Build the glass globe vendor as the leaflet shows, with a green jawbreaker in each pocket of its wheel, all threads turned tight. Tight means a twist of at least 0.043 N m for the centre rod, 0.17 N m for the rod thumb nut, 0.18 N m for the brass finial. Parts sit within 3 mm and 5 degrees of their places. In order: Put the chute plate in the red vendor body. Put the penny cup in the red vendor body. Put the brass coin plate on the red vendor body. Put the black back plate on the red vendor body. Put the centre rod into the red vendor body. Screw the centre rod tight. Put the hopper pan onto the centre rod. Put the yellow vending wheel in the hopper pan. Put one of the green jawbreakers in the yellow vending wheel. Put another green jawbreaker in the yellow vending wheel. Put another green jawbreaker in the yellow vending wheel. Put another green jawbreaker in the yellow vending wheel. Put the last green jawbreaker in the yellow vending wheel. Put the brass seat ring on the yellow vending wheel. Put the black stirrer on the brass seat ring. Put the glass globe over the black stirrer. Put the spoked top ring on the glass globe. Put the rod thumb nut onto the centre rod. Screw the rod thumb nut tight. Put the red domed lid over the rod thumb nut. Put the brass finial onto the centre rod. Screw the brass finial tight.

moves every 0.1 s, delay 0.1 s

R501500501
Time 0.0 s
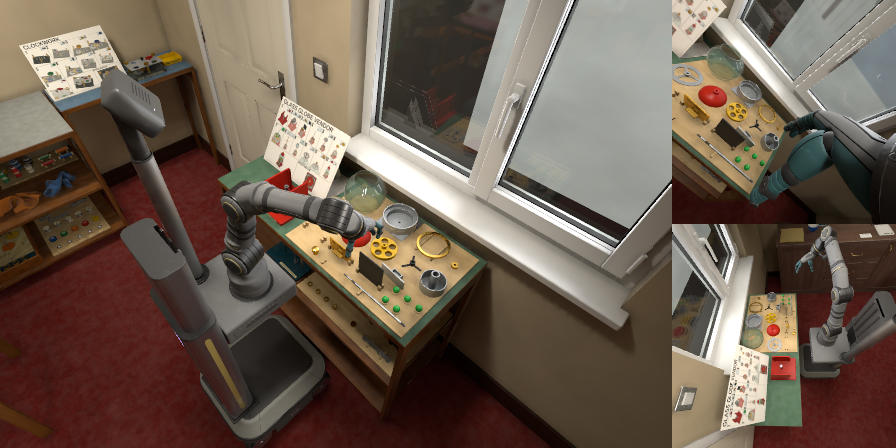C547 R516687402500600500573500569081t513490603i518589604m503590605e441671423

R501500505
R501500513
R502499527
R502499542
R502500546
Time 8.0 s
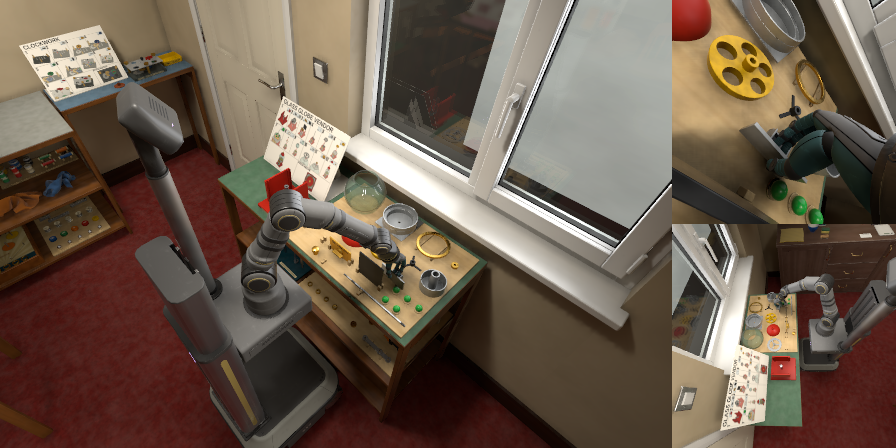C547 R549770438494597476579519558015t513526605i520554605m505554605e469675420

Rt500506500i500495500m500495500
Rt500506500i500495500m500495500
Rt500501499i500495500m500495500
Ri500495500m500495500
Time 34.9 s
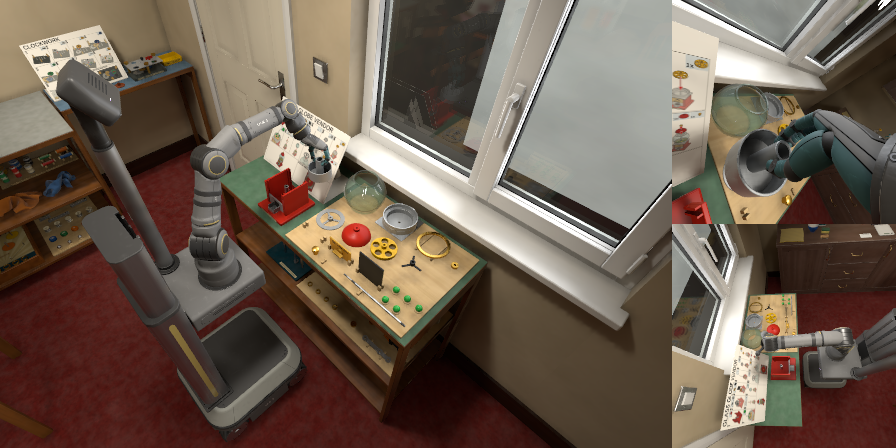C547 R479716527501600499595499470020t513523604i520556605m505555605e405676470

R432525522500487501500
R438536508500490501500
R451542496499493501500
R465542489
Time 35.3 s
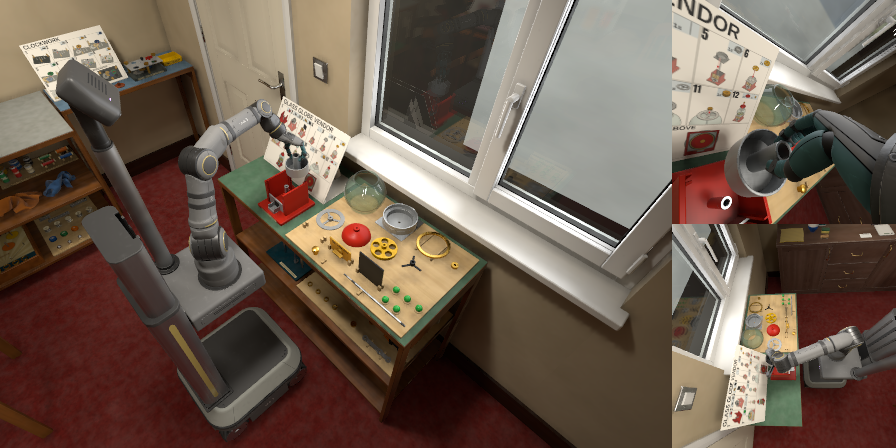C547 R458724535501600499599499484020t513523604i520556605m505555605e400673464

R479534490
R489524493500499500500
hold
R499506498
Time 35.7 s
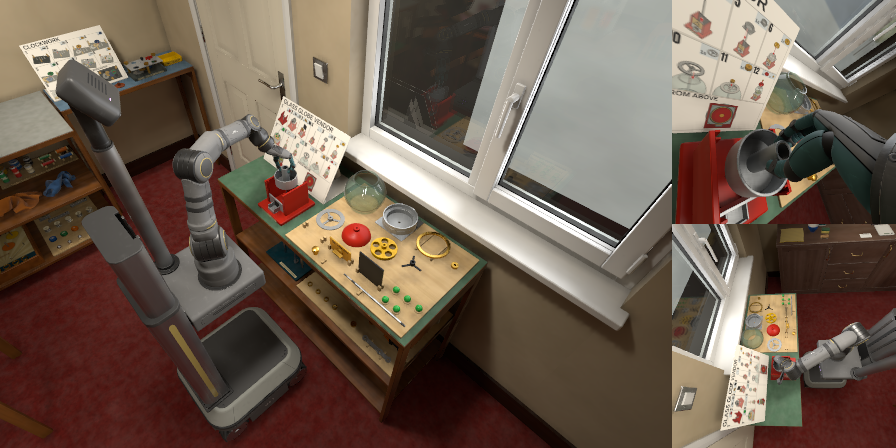C547 R451735532501600498599499487020t513523604i520556605m505555605e399672461

hold
hold
Rt500516495
hold
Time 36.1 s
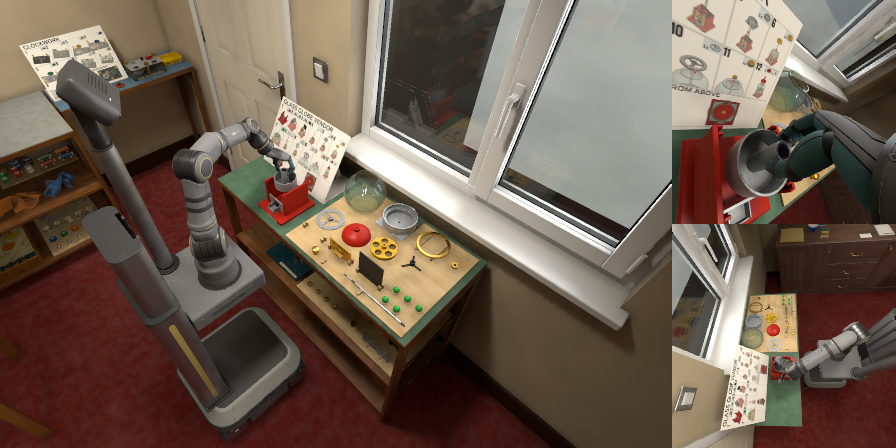C547 R450736532501600498599499487020t513523604i520556605m505555605e399672461

hold
R501500500
R502501500500500501500
R502503500501500501500
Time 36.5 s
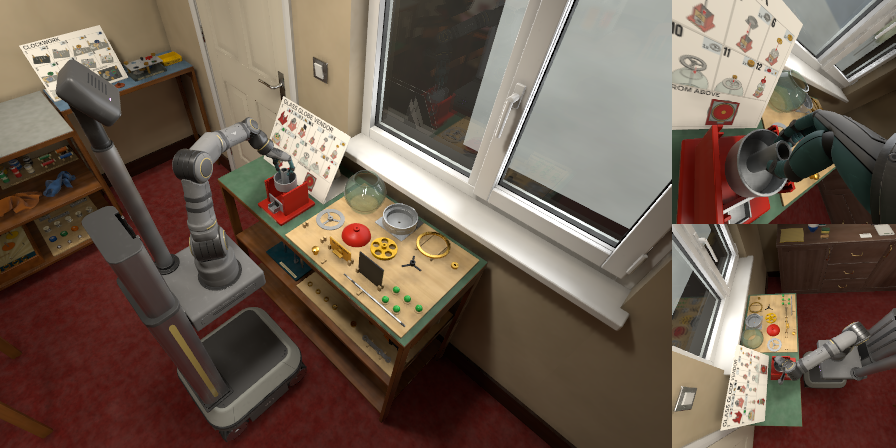C547 R451736532501600498599499487020t512523604i520556605m505555605e399672461

R502506499
R501508499
R501508499
R501507500
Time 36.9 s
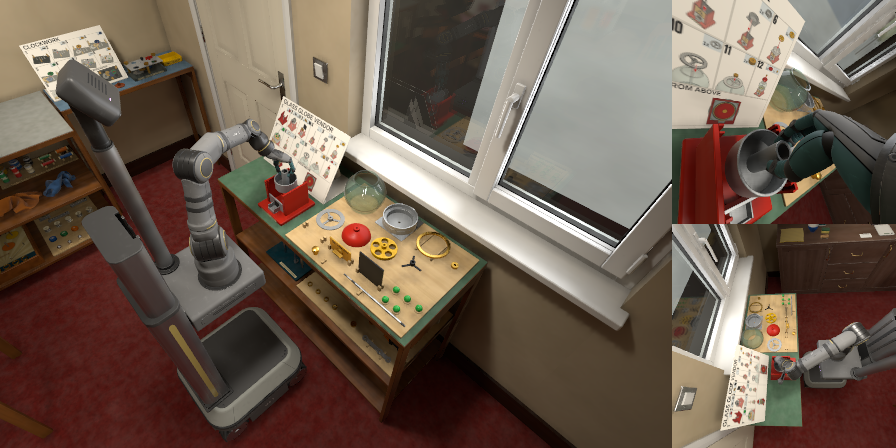C547 R451738532500600499599500487020t512523604i520556605m505555605e399672461

R501505499
R501503499
hold
R501500500
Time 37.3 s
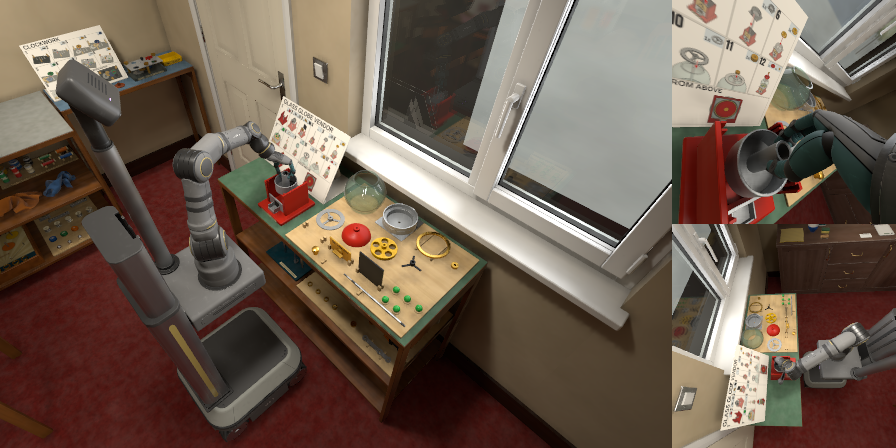C547 R451740532500600499599500487020t512523604i520556605m505555605e399672461

hold
hold
R500502500
R500506500
R500515500
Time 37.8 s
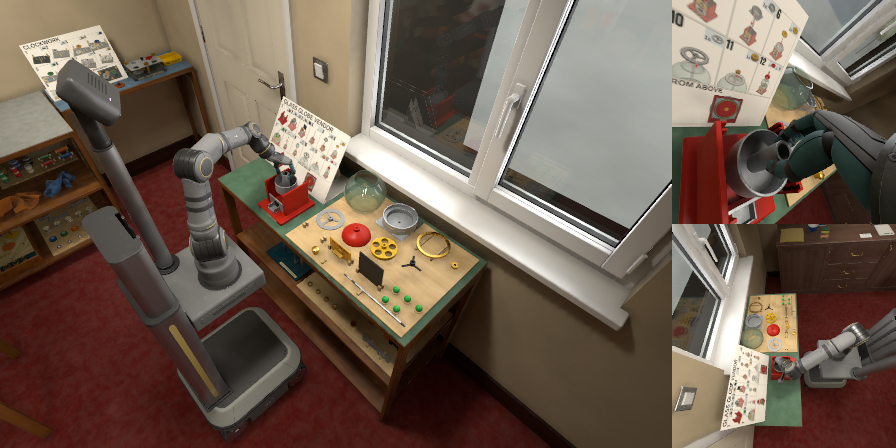C547 R451740532500600499599500487020t512523604i520556605m505555605e399672462

R500523500499500500500
R500532500
R500539500
R501537500500500499500
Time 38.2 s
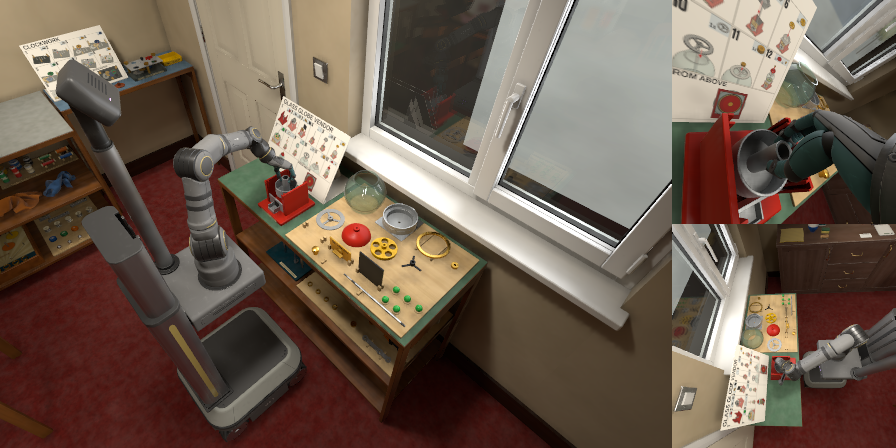C547 R451748532500600498599499487020t512523604i520556605m505555605e398673466

R501532500
R501522500
R501513499
R501506499
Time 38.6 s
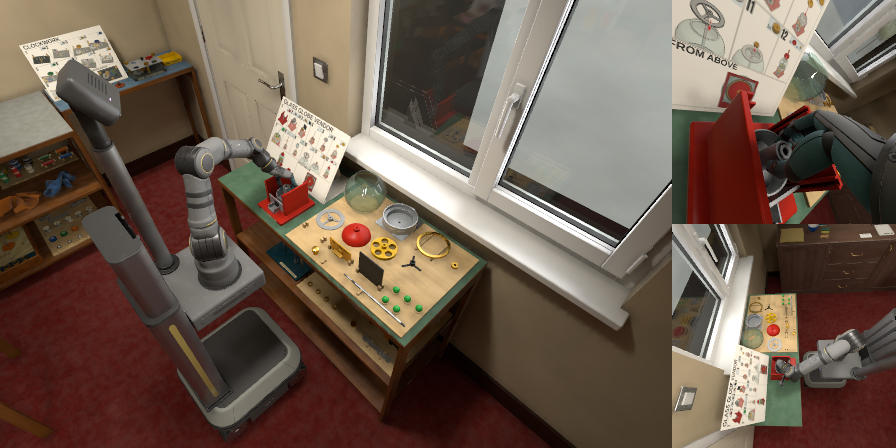C547 R451758532501600498599499487020t512523604i520556605m505555605e398675469

hold
hold
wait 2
Rt502515496m499491496
hold
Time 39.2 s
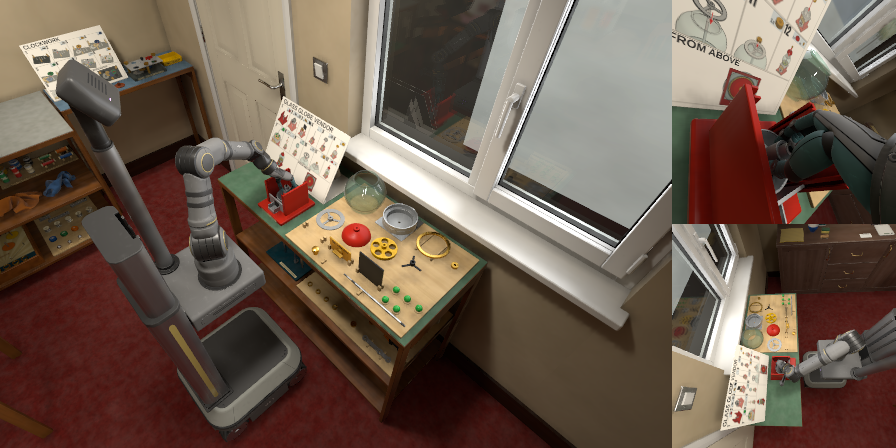C547 R451759532501600498599499487020t512523604i520556605m505555605e398675470

hold
R500500500t501508498i500496499m500495498
Rt499500500i500501500m501500500
Rt500499500m501501500
Rt500499500i500502500m500502500
R501500500t500498500i500502500m500502500
Rt500497500i500503500m500503500
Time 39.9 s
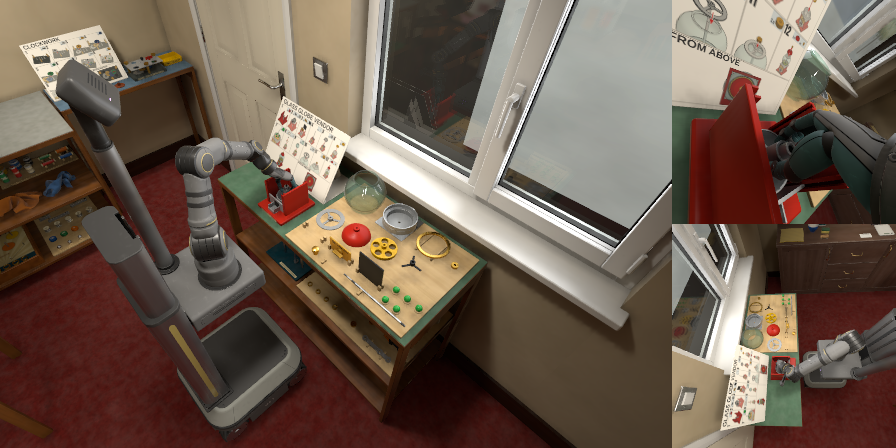C547 R451759532501600498599499487025t512521605i520558605m505558605e398675470

Rt500493500i500507500m500508500
Ri500506500m500506500
hold
hold
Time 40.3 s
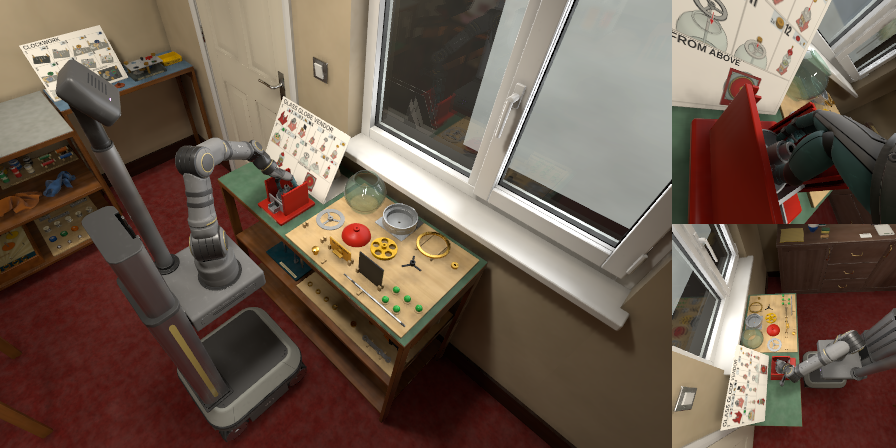C547 R451759532501600498599499487038t512514605i520565605m505564605e398675470

hold
hold
Rt501500500
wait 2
R501495499
R502488500
R507476502
R515465506500499501500t500503500i500497500m500497500
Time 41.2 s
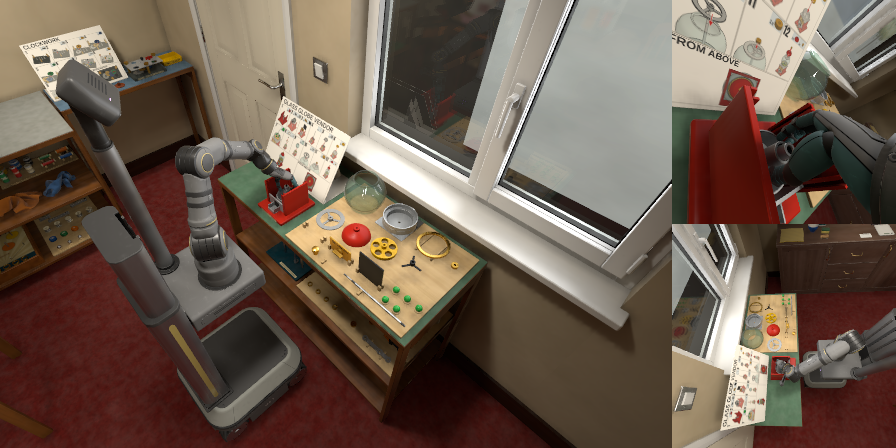C547 R451756532501600498599499487038t513514605i520565605m505564605e398675468

R529457509499497501500t500505500i500492500m500495500
R544455511499494500500t500505500i500495500m500495500
R557460508499491500500t500505500i500495500m500495500
R565469503498489500500t500505500i500496500m500495500
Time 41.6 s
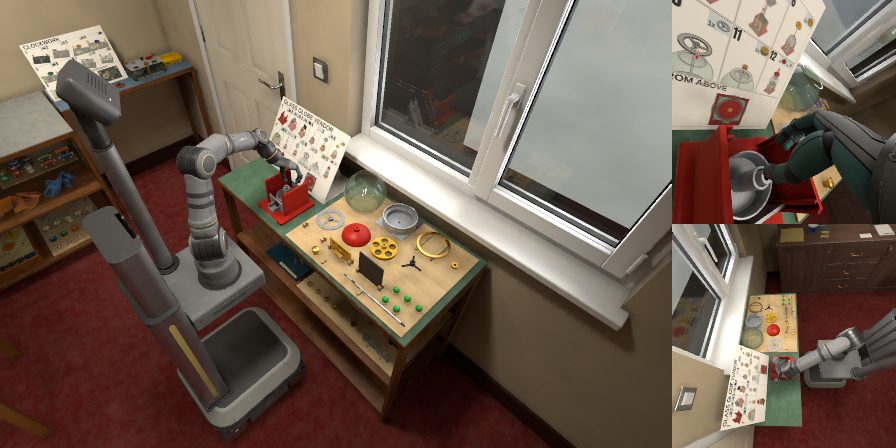C547 R462743535500600497600499492027t513519605i520559605m505559605e401675469

R571481492498486500500t500504500m500496500
R573492481497483499500t500504499m500498499
R573503469497481499500t501513497i499493499m500494498
R570511459497479499500t500502500i500499500m500499500
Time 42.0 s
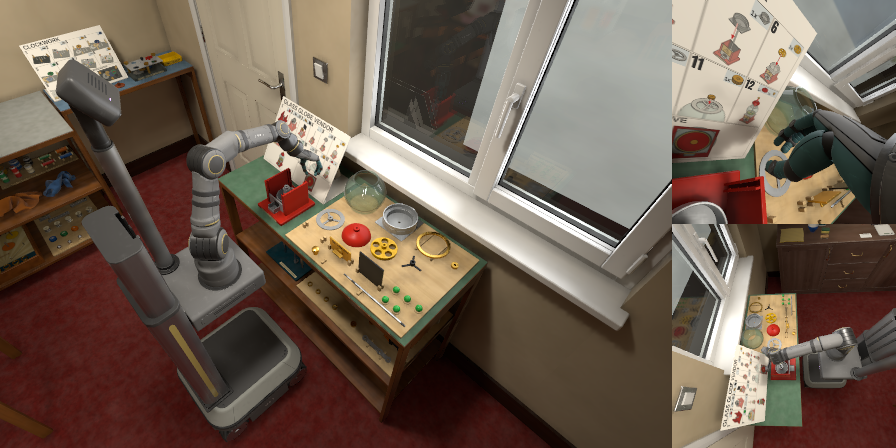C547 R482739532501600494600500506019t513524604i520555605m505555605e408676470

R564517449497477500500t500507498i499496499m500496499
R558520441496475500500t499495501i500503500m500502501
R551520434496474500500
R544518430496473499500
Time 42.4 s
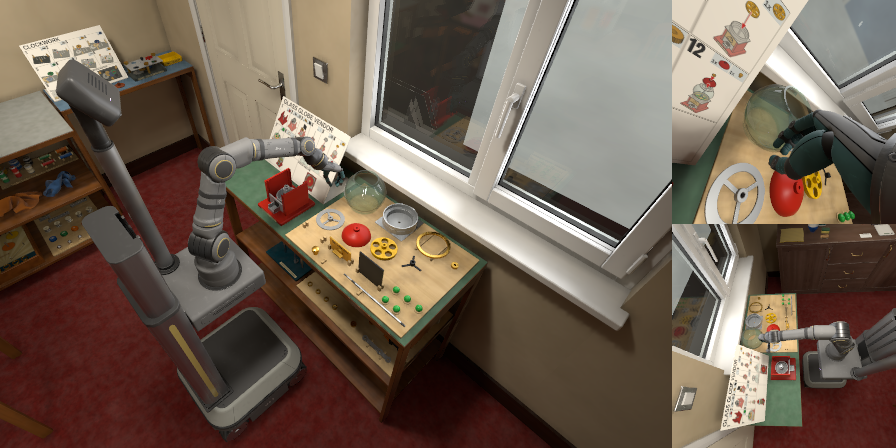C547 R502744517501600491595502531012t513528603i520553605m505553604e417676465

R531513426496473499500
R517508423496474499500
R499504421496478499500
R485502422497483499500
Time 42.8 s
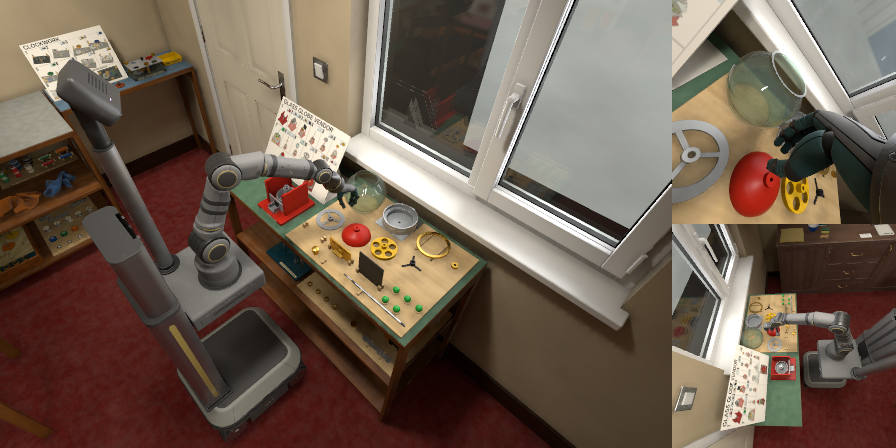C547 R511748493505599488582503557018t513524604i520555605m505554605e420674453

R476504428498489500500
R474508437498493500500
R479510454
R486511471
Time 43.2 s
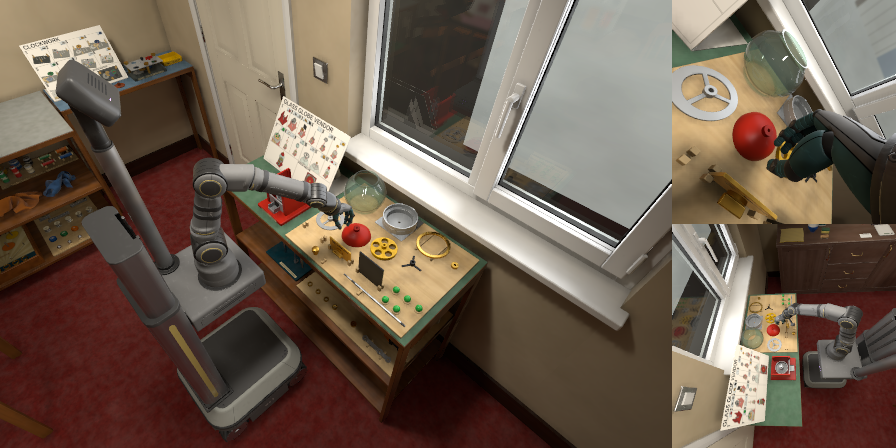C547 R504750471507599486575504566018t512524604i520555605m505554605e412671445

R493508485
hold
hold
hold
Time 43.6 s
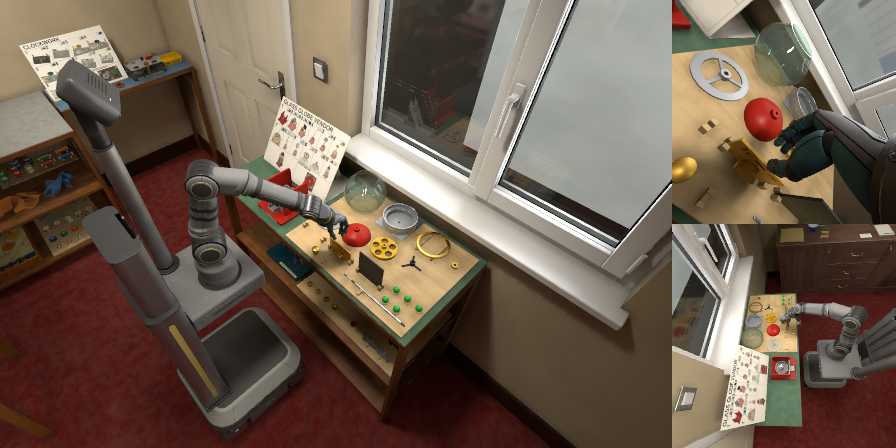C547 R501752466507599486574504567018t512524604i520555605m505554605e411670444

hold
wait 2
R501503501
R501507501
R501514501500499501500
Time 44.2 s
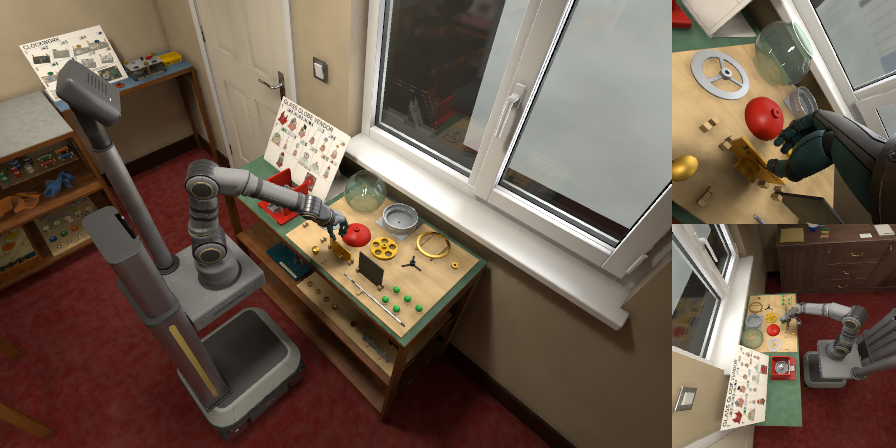C547 R501753466507599485574505567018t512524604i520555605m505554605e411670444

R501519500
R501523500
R501524500
R500521500
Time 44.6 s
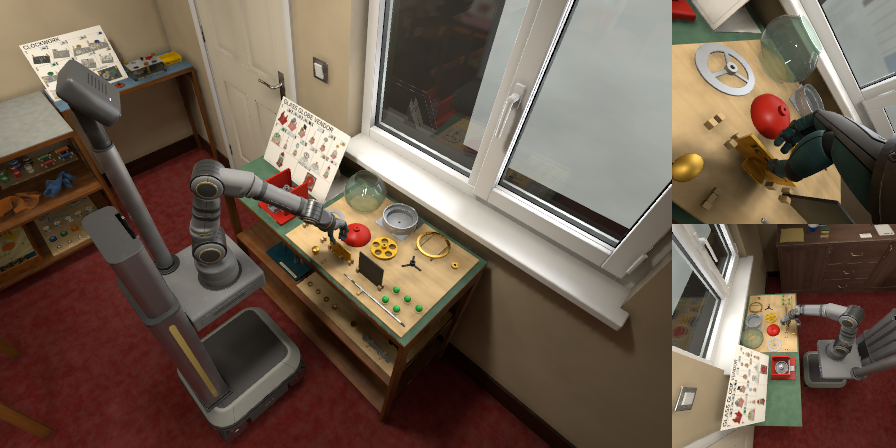C547 R502760466507599486573505568018t512524604i520555605m505554605e415671445

R500517500
R500511500
hold
hold
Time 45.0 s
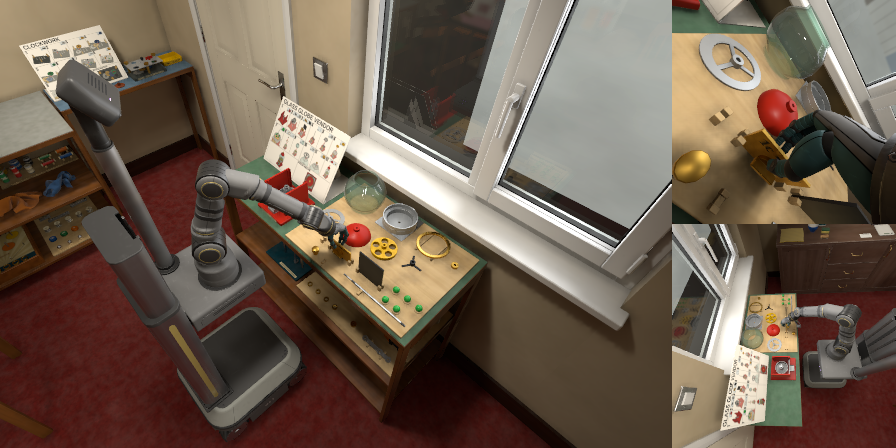C547 R502764466506599486573505568018t512524604i520555605m505554605e417672446

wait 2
Rt500502500i500498500m500498500
Rt500504500i500496500m500496500
Rt500504500m500495500
Rt500504500i500496500m500495500
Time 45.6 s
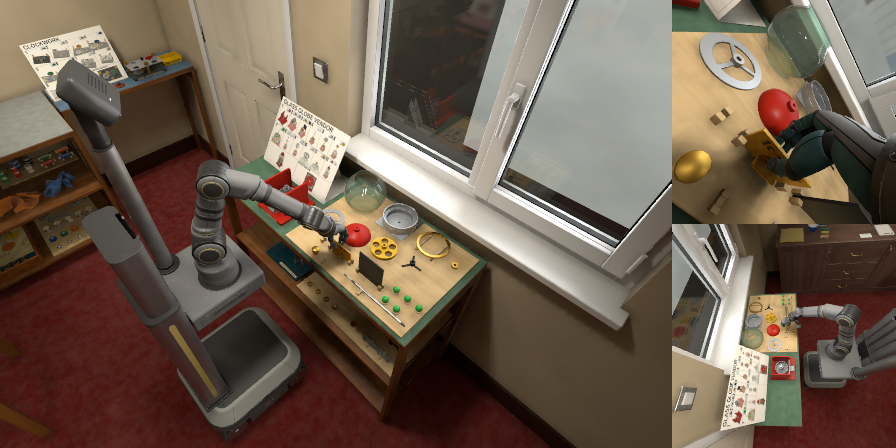C547 R502764466506599486573505568013t513527604i520552605m505552605e417672446

Rt500504500i500496500m500495500
Rt500504500i500496500m500495500
Rt500504500i500496500m500495500
Rt500504500i500496500m501500500
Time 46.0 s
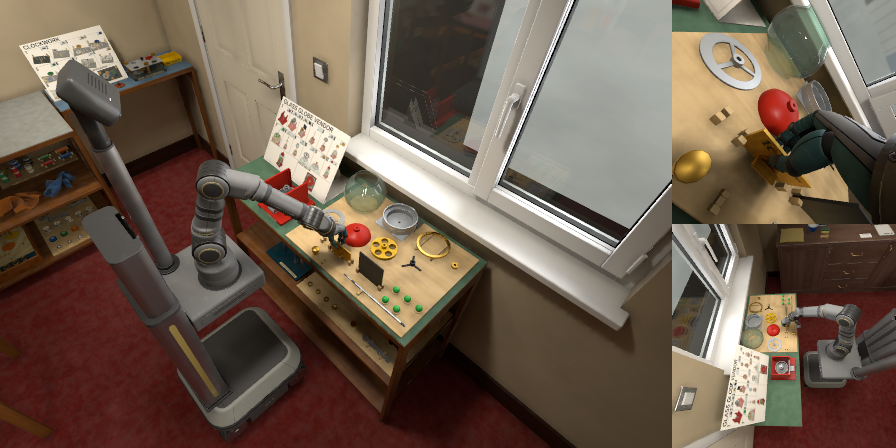C547 R502764466507599486573505568004t513531604i520548605m505546606e417672446

Rt500499500i500495500m500501499
Rt500503499i500499500m500497499
Rt501509497i499497498m499493498
Rt502516495i498494497m499491497
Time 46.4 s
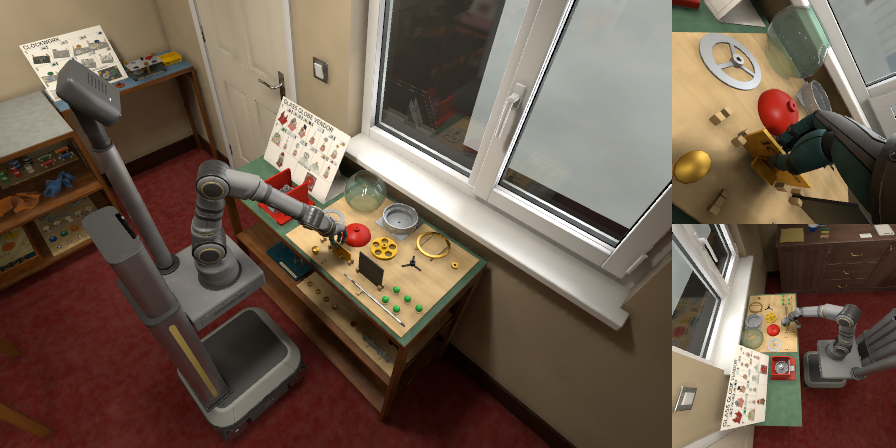C547 R502764466507599486573505568002t513531605i520546606m505546605e417672446

Rt502517494i498493497m499492496
R500497500i498493497m499491495
R501494500
R501486500
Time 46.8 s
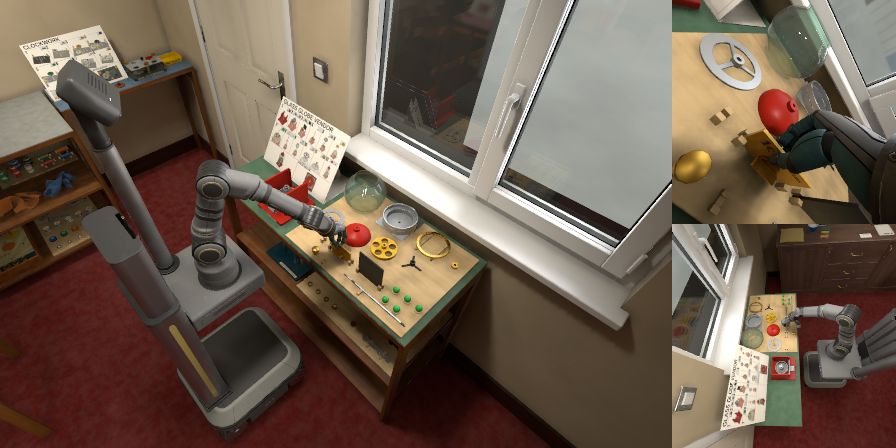C547 R502764466506599486573505568000t513533605i519545605m504545606e417672446

R501479500
R500478500
R500481500
R500488500
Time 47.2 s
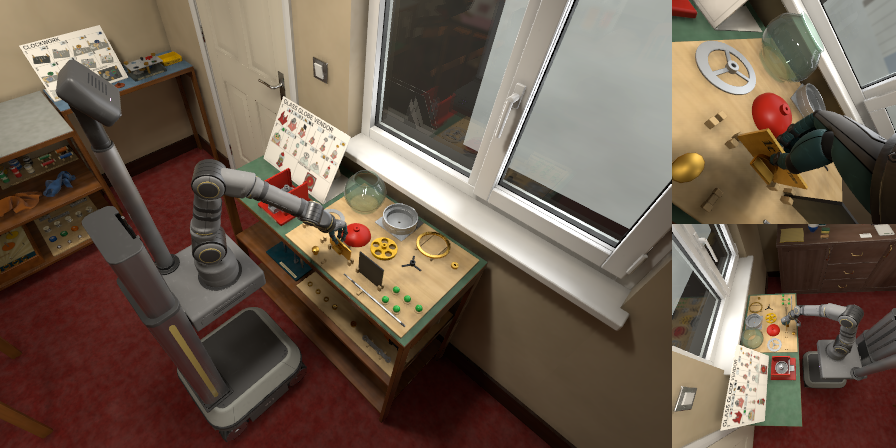C547 R502758466507599486573505568000t513533605i519545605m504545606e414671445

R500493500
hold
hold
hold
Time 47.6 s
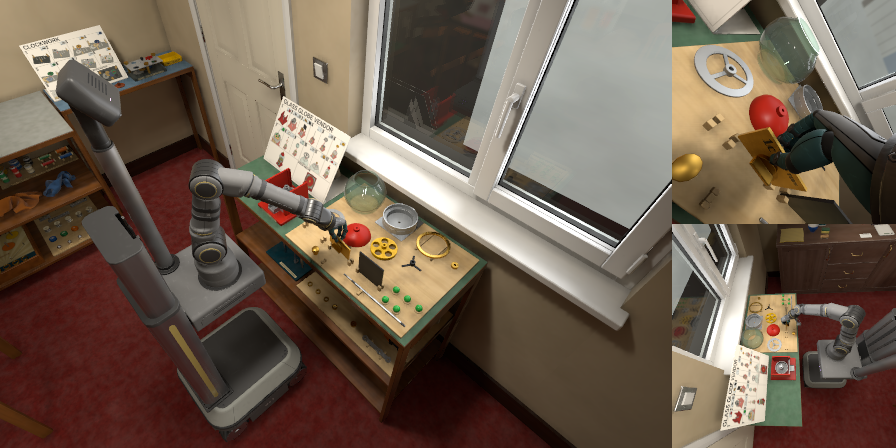C547 R502756466506599486573505568000t513533605i519546605m504545605e413671445

R503496510t501516493
R506492523
R512486543
R516481561
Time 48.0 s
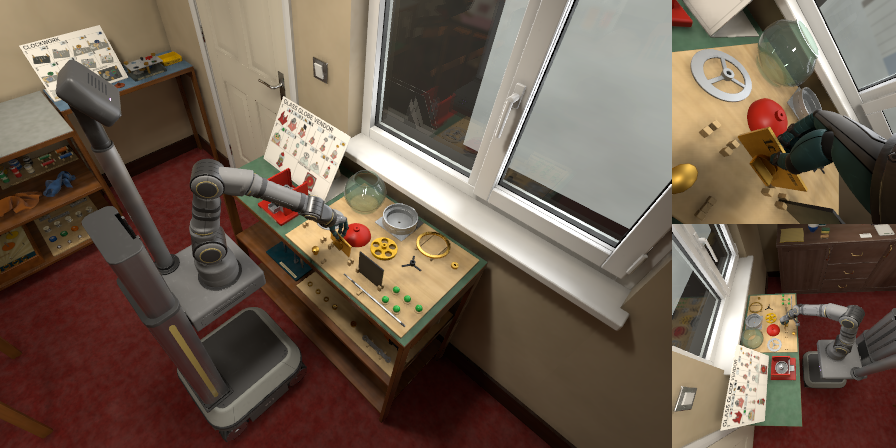C547 R503754471506599486573505568000t513533604i519546605m504545605e414671446

R517478573
R515476579499499499500
R507476579499499498500
R497477579498499498500
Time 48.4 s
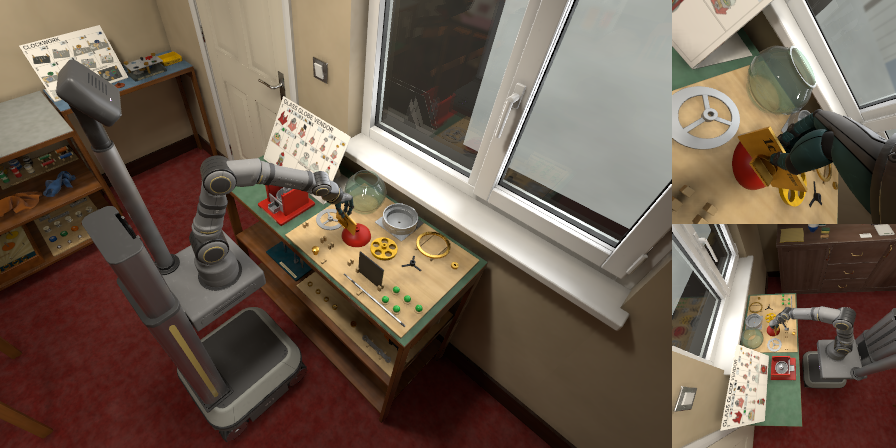C547 R508748495506599485573506568000t513533604i519546605m504545605e420674454

R483478577498499498500t500515494e497507530
R471479576498499498500
R459479573498499497500
R450479568498499498500
